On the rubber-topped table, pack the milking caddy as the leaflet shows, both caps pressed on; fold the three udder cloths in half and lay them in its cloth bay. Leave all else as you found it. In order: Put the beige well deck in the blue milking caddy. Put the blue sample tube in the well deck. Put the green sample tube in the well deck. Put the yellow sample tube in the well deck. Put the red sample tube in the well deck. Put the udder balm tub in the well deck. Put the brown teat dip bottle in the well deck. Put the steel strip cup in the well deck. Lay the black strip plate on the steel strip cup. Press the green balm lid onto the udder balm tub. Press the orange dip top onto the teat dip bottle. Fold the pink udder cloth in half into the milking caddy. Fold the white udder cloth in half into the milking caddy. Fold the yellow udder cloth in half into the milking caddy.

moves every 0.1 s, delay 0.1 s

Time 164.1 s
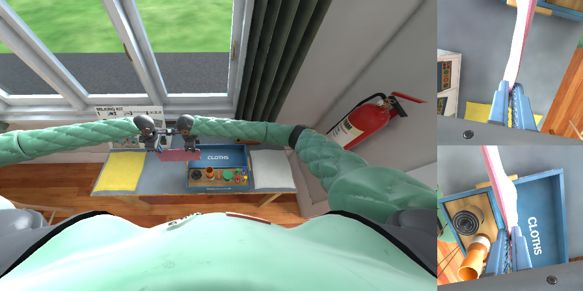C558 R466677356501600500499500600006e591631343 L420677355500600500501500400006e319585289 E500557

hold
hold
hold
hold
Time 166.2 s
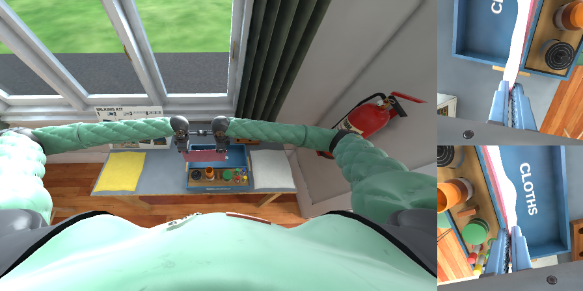C558 R506678355500600501500499600006e631622328 L460677355500600500501500400006e343603318 E500557

R533500498 L532500498
R530502498 L531502498
R524508497 L524508497
R516514496 L516514497
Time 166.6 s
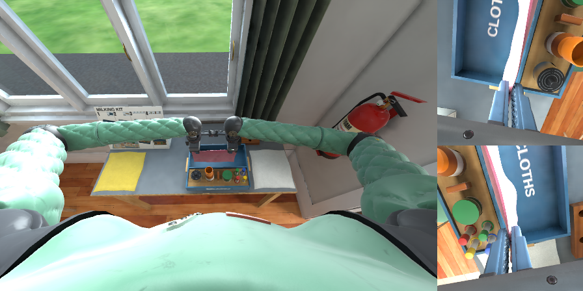C558 R519680354500600501500499600006e641619322 L474679354500600500500500400006e353609325 E500557

R508517496 L508517497e510508504
R502517497 L502517496
R499517496 L499516496
R499515495 L499515496
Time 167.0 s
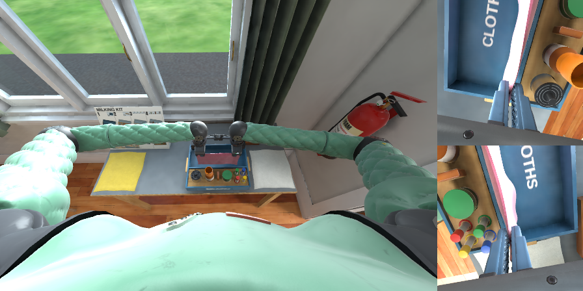C558 R522688353500600500500500600006e642621319 L476687353500600500500500400006e355613325 E500557

R500514495 L500514495
R500513496 L500513495
R500513498 L500512499500500500500
R500512502 L500511503
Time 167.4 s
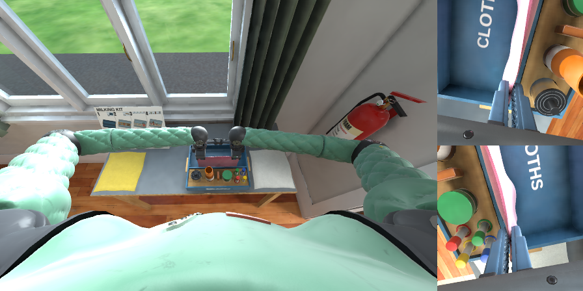C558 R522693352500600500500500600006e641624317 L476693352500600500500500400006e356616323 E500557

R500509508 L500509507
R500507511 L499508510
R500506512 L499507512
R500507512e495499507 L500507512
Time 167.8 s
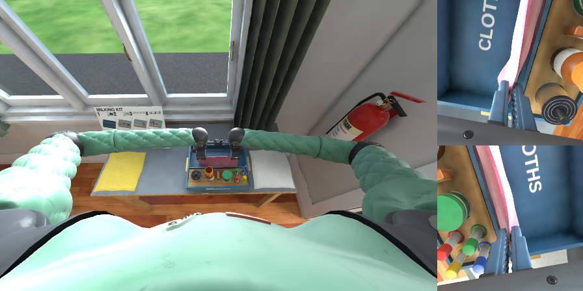C558 R522698356500600500500500600006e640625318 L476697356500600500500500400006e357617324 E500557

R500508512 L500508512
R500508512 L500508512
R500509512 L499509512
R500510512 L499510512
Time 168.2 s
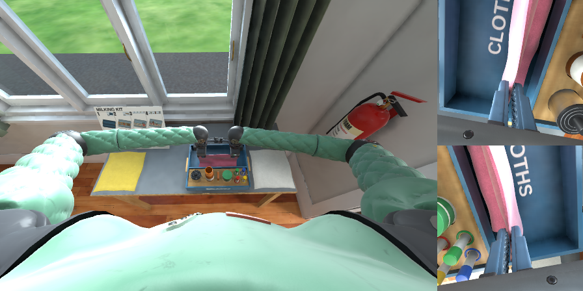C558 R521702362500600500500500600006e638625320 L476702362500600500500500400006e359618325 E500557

R500511511 L500511511
R500511511 L500511511
R500511512 L499511512e508501506
R500511511 L500510512
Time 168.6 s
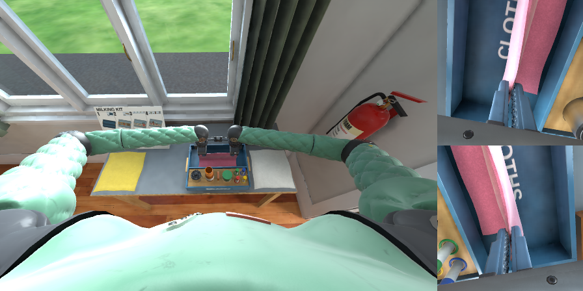C558 R521707367500600500500500600006e635626321 L476707367500600500500500400006e362619326 E500557

R500511511 L500511512
R500511511 L500511510
R500511511 L500511511
R500511511 L500511511
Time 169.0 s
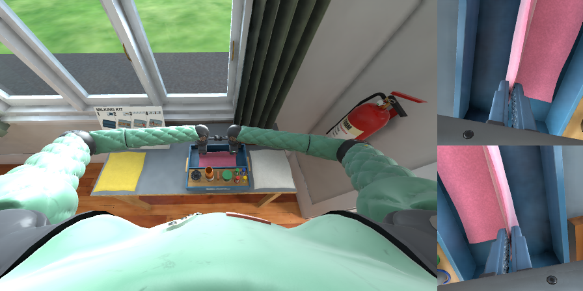C558 R521713372500600500500500600006e633628321 L476712372500600500500500400006e364620327 E500557

R500511510 L499511510
R500511510 L499510510
R500510509 L500509509
R500509508 L500509508
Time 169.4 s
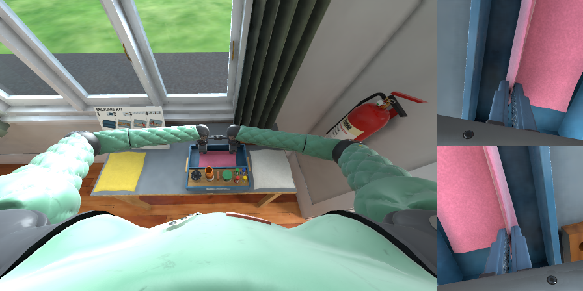C558 R521718377500600500500500600006e630629322 L476717377500600500500500400006e367622328 E500557

R500508507 L500508507
R500506505 L500506506
R500503503 L500503503
hold
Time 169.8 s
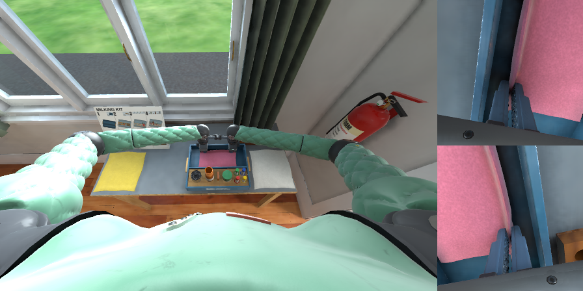C558 R521721380500600500500500600006e628630323 L476721380500600500500500400006e369623328 E500557

hold
hold
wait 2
R500500498500500500514 L500498498500500500514
R500498497 L500497498
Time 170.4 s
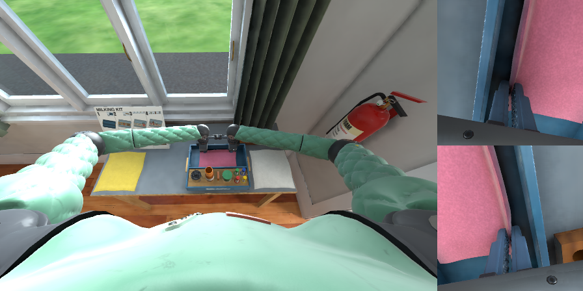C558 R521721380500600501500499600006e628630323 L476721380500600500500500400012e369623328 E500557

hold
hold
L499498499
hold
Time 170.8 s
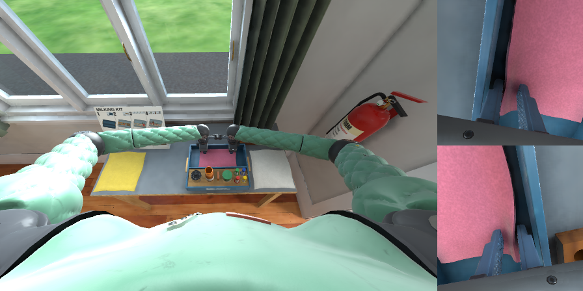C558 R521721380500600500500500600020e628630323 L476721380500600500500500400020e368623328 E500557

L500498499
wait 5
L499499499
R499499499
hold
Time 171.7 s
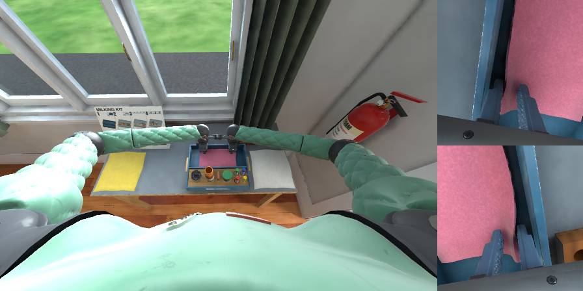C558 R521721380500600500500500600020e628630323 L475721380500600500500500400020e368623328 E500557

hold
hold
R500491499 L500491499
R500483499 L500484499
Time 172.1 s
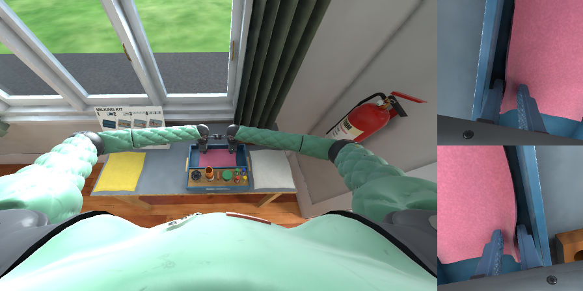C558 R521720379500600500500500600020e628630323 L475719379500600500500500400020e368622328 E500557

R501479499 L500479499
R501478498500500500505 L501478498500500500505
R504477496e506490505 L504477496e500491507
R507474493500500500516 L507475492500500500515
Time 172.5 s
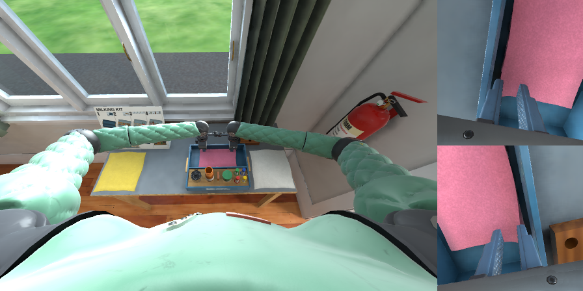C558 R522711379500600501500499600025e632626324 L476710379500600500500500400025e366619329 E500557

R511474490 L511474489
R513476487500500500504 L513475487500500500505
R511481488 L512481488
R507488491 L507488491
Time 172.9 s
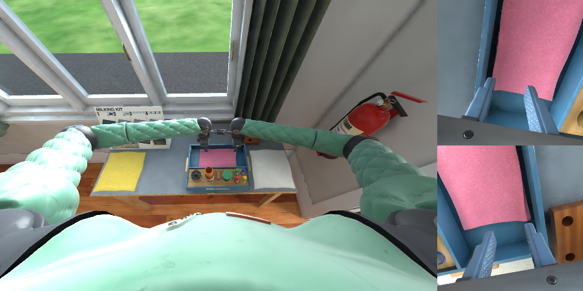C558 R526701375500600501500499600040e638621322 L480701374500600501500501400040e365616331 E500557

R503493495 L504493495
hold
hold
R500499499
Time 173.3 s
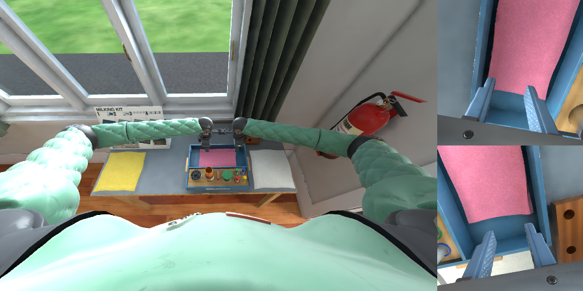C558 R527700374500600501500499600040e640621321 L482699373500600500500500400040e366616331 E500557

R502499499 L501498499
R508499497 L508498497
R516498495 L516498495
R527498493 L527499492
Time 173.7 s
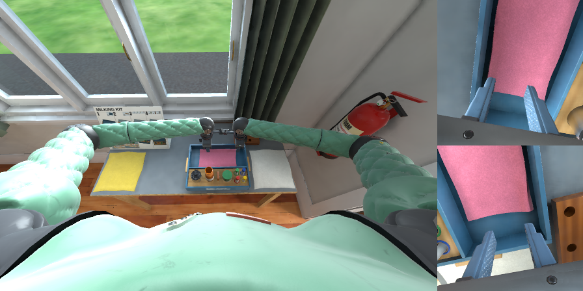C558 R532700372500600501500499600040e643620319 L486699372500600500500500400040e369617332 E500557

R536498491 L536499491
R543499489 L543499489e537511516
R546499488 L546498489e540510516
R546498489 L546498488e542511514
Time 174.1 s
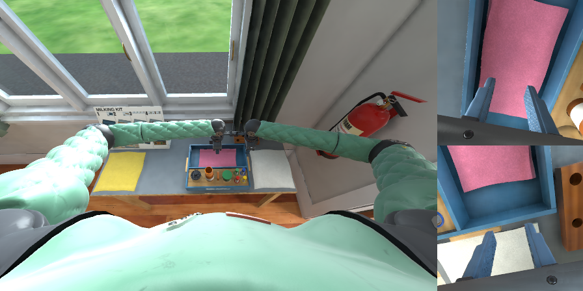C558 R550700368500600501500499600040e655614309 L505699368500600500500500400040e382622338 E500557

R545498489 L545499488
R545498488 L545499488
R545498488 L545498488
R545498489 L546498488
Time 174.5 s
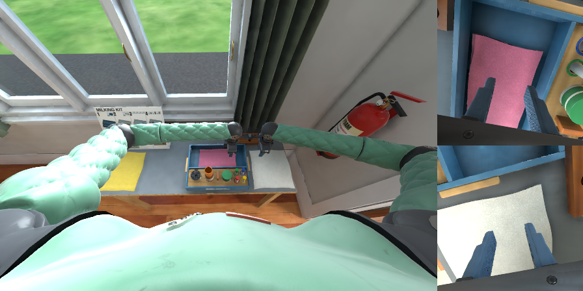C558 R568700364500600501500499600040e667605297 L522699364500600500500500400040e399627342 E500557

R546498489e523477477 L547498488
R546498488 L546498489
R545498488 L544499489e546505506
R544502488 L543502487
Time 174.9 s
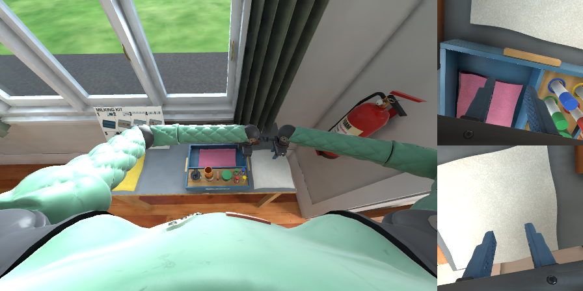C558 R588700359500600501500499600040e677595285 L542699359500600500500500400040e417631345 E500557

R539506488499500500505 L540506487500500500505
R531513487 L533514486
R525520486500500500508 L525520486500500499509
R518524488 L517524488
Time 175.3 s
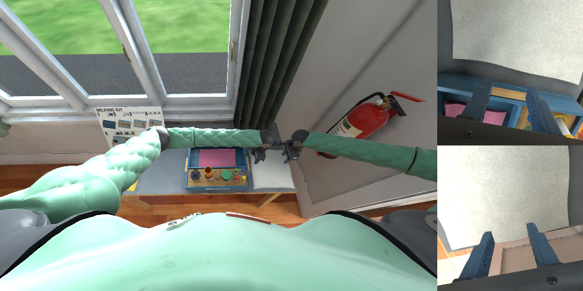C558 R602706355500600500500500600049e681590277 L557706354499600500500500400049e431636343 E500557

R513526489 L512526490
R506524492 L507525492
R504523494 L504523495
R501521497500499500500 L501521497
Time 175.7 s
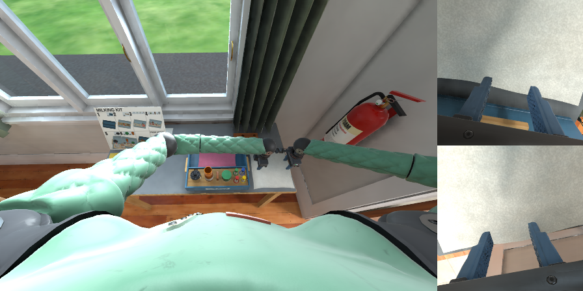C558 R606718351500600500500500600049e681594276 L561718351500600500500500400049e436641339 E500557

R500518498 L500518498e509505497
R499515498 L499515499e508503498
R499511499 L499510499
R499505500 L499505499
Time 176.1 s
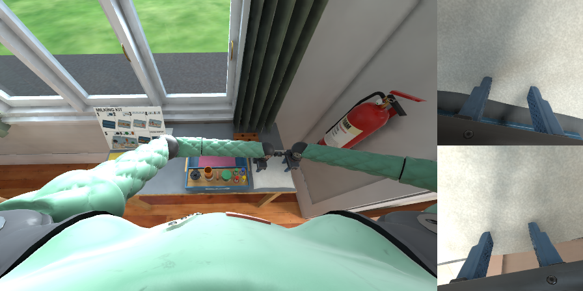C558 R606725351499600500499500600049e679597277 L561725351500600500500500400049e438642338 E500557

L499501499
hold
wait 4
R498498499
hold
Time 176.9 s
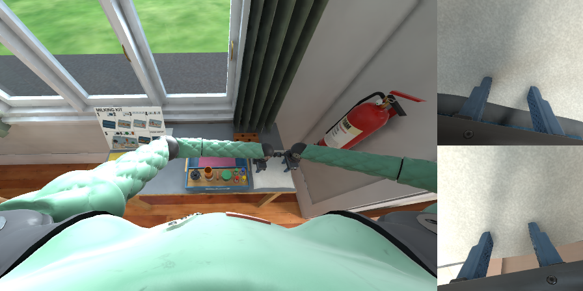C558 R606725351500600500499500600049e679598277 L561725351500600500500500400049e438642337 E500557

hold
hold
R499499499
R499500499 L499500500
R499501499 L499501500
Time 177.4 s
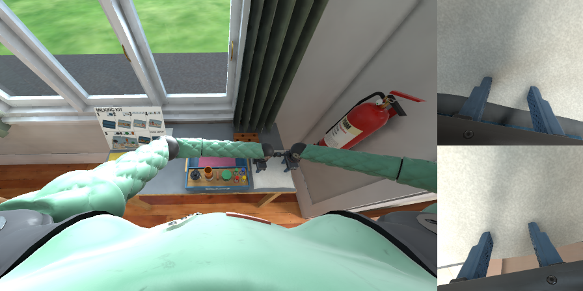C558 R606725351500600500499500600049e679598277 L561725351500600500500500400049e438642337 E500557

R499501499 L499501499
R499501499 L499501498
R499501499 L499501499
R499501499 L499502499
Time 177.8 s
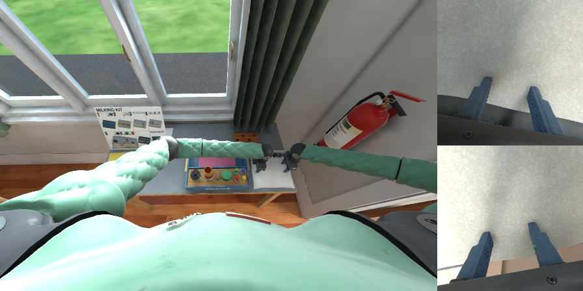C558 R606726351500600500499500600049e678598277 L561726351500600500500500400049e438643337 E500557

hold
hold
hold
R499501499500500500495 L499501499500500500495
hold
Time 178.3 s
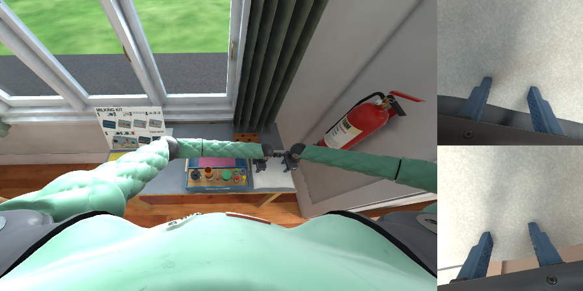C557 R606726352500600500499500600049e678598278 L561726351500600500500500400049e438643337 E500557

L499502498
hold
R499501499500500500494 L499501499500500500494
hold
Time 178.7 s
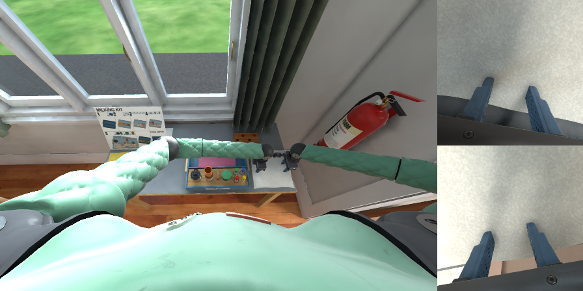C557 R606726352499600500499500600040e679598278 L561726351500600500500500400040e439643337 E500557

hold
R499500499
R499500499500500499494 L499501499500500500494
R499501499
R499501499500500500500
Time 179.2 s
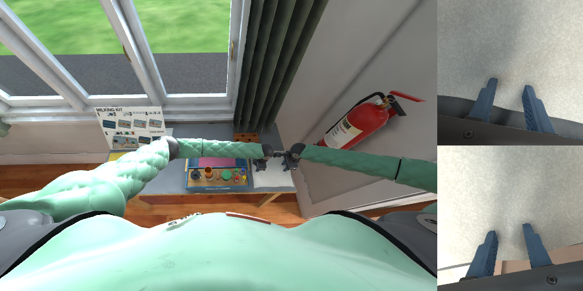C557 R606726352500600500499500600034e678599278 L561726351500600500500500400035e439643337 E500557

hold
R499500499500500500495 L499501499500500500494
hold
R499501498
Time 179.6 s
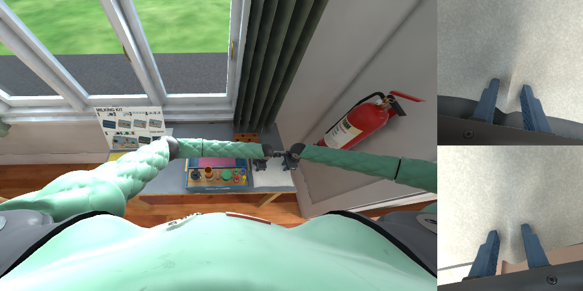C558 R606726352500600500499500600030e678599278 L561726351500600500500500400030e439643337 E500557

hold
R499501498500500500493 L498502499500500500495
hold
L498501499
hold
R499501499500500500495 L498501499500499500494
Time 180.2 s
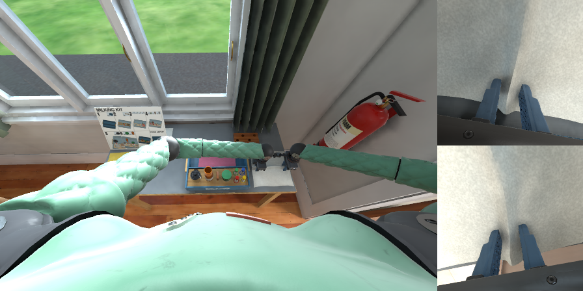C558 R606726352500600500499500600024e678599278 L561726351500600500500500400026e439643337 E500557

hold
L499502499500500500500
hold
R499500498500500500494 L498501499500500500494
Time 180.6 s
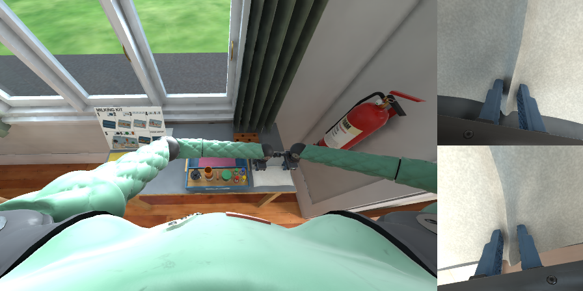C557 R606726352500600500499500600020e678599278 L561726351500600500501500400020e439643337 E500557

hold
R499501499
hold
R499501499500500500495 L498502499500500500494
hold
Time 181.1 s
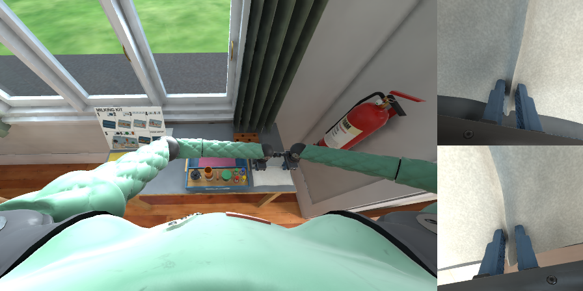C557 R606726352499600500499500600011e678599278 L561726351500600500501500400010e438643337 E500557

hold
hold
R499501499500500500496 L499501499500500500497
hold
hold
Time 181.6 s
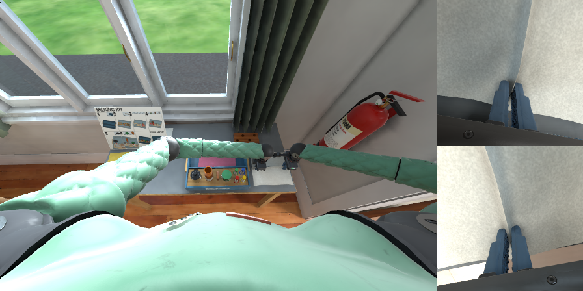C557 R606726352499600500499500600006e678599278 L561726351500600500501500400006e439643337 E500557

R499500498 L498502499
hold
R499501499 L498501499
hold
hold
hold
L499502499
hold
hold
L498501499
hold
R499501499
hold
L499502499
hold
hold
hold
L498501499
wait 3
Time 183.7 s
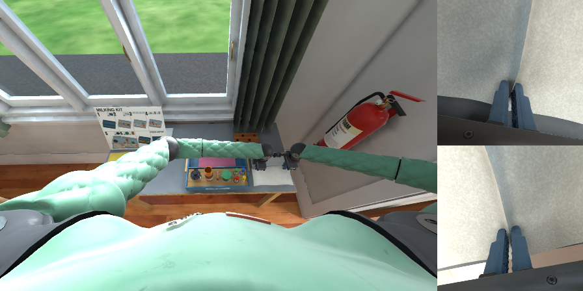C557 R606726352499600500499500600006e678599278 L561726351500600500501500400006e438643337 E500557

L499502499
hold
hold
L498501499
hold
hold
L499502499
R499500499
L498501499
R499501499
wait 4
L499502499
hold
hold
hold
L498501499
hold
hold
hold
L499502499
hold
hold
L498501499
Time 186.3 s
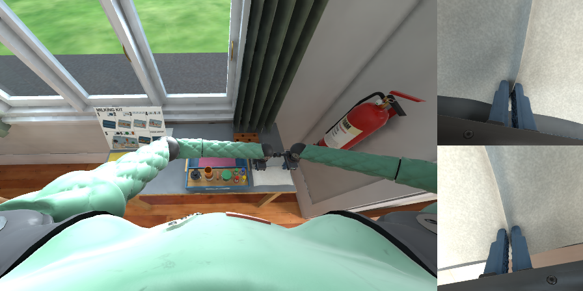C557 R606726352499600500499500600006e678599278 L561726351500600500501500400006e439643337 E500557

hold
hold
hold
L499502499
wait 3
L498501499
hold
hold
R499492498 L499493499
R499484498 L499484499
R499477499 L499477499
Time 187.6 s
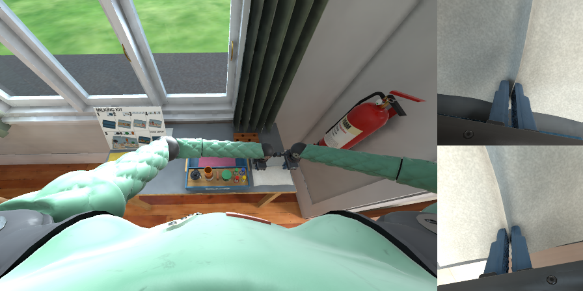C558 R606723351499600500499500600006e679597276 L561723351500600500501500400006e438642338 E500557

R499473499 L499474499
R499473499 L499473499
R499474499 L499473499
R500474499 L499474499
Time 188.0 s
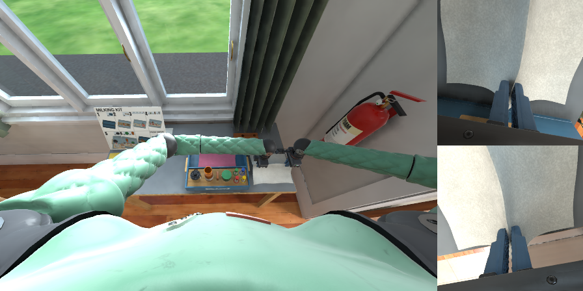C558 R606711351499600500499500600006e682592274 L561711351500600500501500400006e436639340 E500557

R499473499 L499474499
R499473499 L499474499
R499473499 L499473499e504489509
R499474499 L499473499
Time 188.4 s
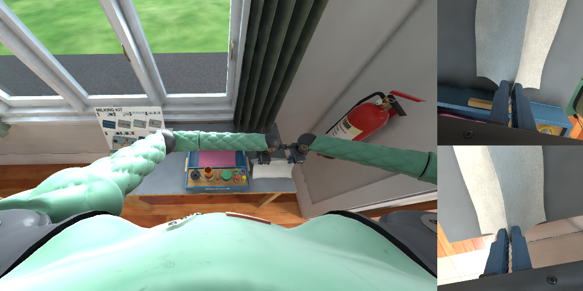C558 R606700351499600500499500600006e684586272 L561700351500600500501500400006e435636343 E500557

R499474499 L499473499
R499474499 L499475500
R499472499 L499473500
R498473499 L498473499
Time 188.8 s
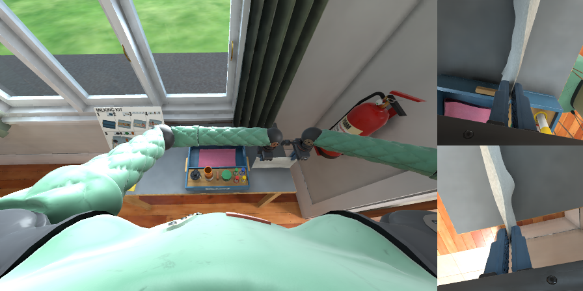C558 R606690351499600500499500600006e686581270 L561691351500600500501500400006e434632346 E500557

R496474499 L496474498
R492474499 L492475499
R486475500 L486475500
R478482500 L478481500
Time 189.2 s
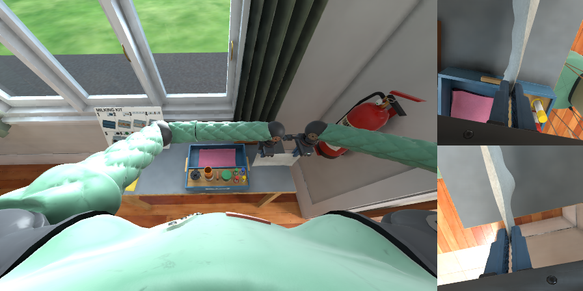C558 R602679351499600500499500600006e686578269 L557679351500600500501500400006e431628349 E500557

R470487500e492510520 L471487500
R466493501 L467493501
R465497501 L465497501e472494500
R465499500 L465499500
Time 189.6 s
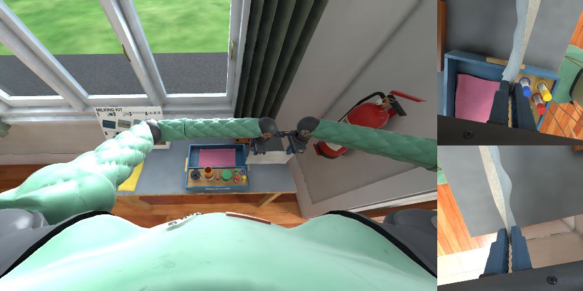C558 R590677352499600500499500600006e684583277 L545677351500600500501500400006e418626349 E500557

R465499500 L465499500
R465499500 L465499500
R465499500 L466499500
R465499500 L465499500
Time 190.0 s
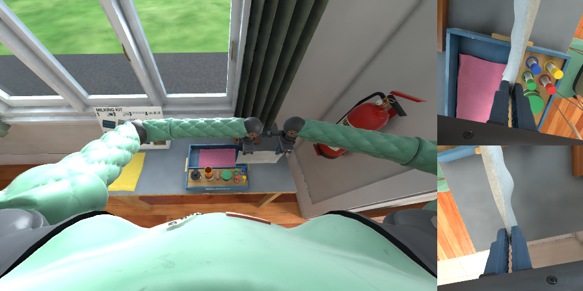C558 R573677352499600500499500600006e678592286 L528677352500600500501500400006e404625346 E500557

R465499500 L465499501
R465499501 L465499501
R465499501e479517527 L465499500
R465499500 L464499500
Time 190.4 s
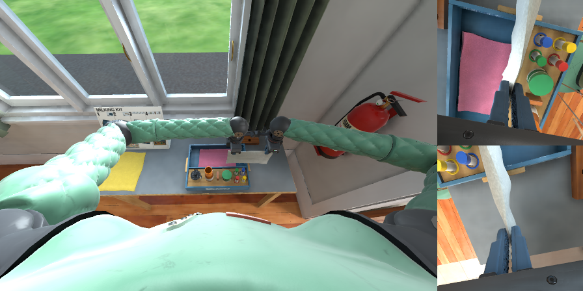C558 R560677353499600500499500600006e670600296 L515677353500600500501500400006e390623342 E500557

R466499500 L465498500
R466499500 L466499500
R465499500 L466499500
R464499500 L465499501e471488490
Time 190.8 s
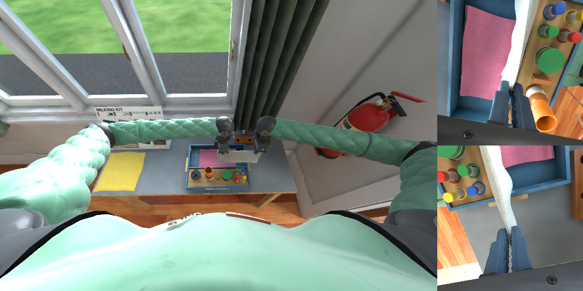C558 R544677354499600500499500600006e661607306 L499677353500600500501500400006e376619337 E500557

R465499500 L465499501
R465499500 L465499501
R466499500 L466499500
R466499501 L466499500
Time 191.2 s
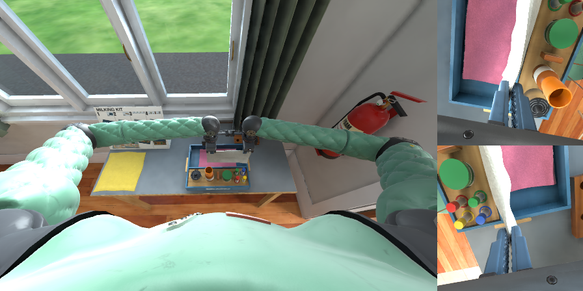C558 R531677354499600500499500600006e651614315 L486677354500600500501500400006e363614330 E500557

R468499501e472511522 L468499500
R475499500 L474499500
R483499499 L483499500
R492499499 L493499499
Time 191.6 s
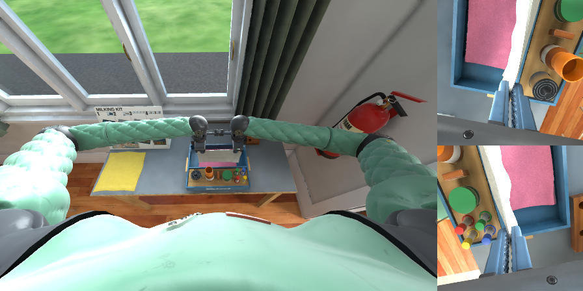C558 R521677355500600500499500600006e643618321 L476677354500600500501500400006e354611325 E500557

L498498499500500501500
L501498499
hold
hold
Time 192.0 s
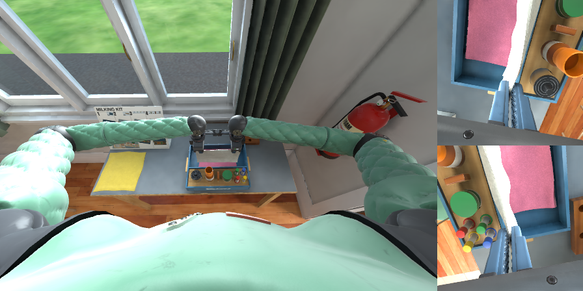C558 R520677355499600500499500600006e642618322 L475677354500600500501500400006e354610325 E500557

hold
R500499498 L500499499
R501499498
hold
hold
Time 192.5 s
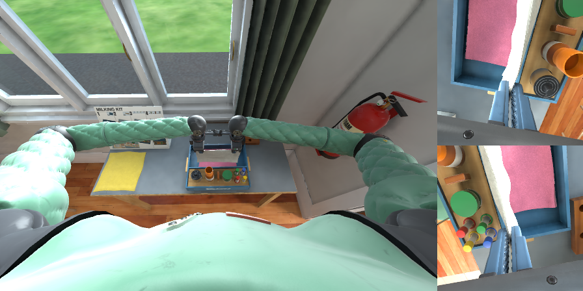C558 R520677355499600500499500600006e642618321 L475677354500600500501500400006e354611325 E500557

hold
hold
L500499499
hold
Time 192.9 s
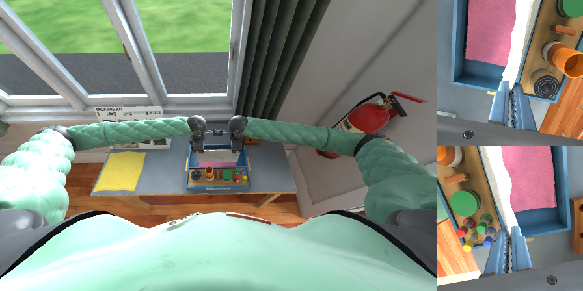C558 R520677355499600500499500600006e642618321 L475677354500600500501500400006e354611325 E500557

R500503498 L500503498
R500509497 L500509497
R500514496 L500514496
R500515495 L501515495
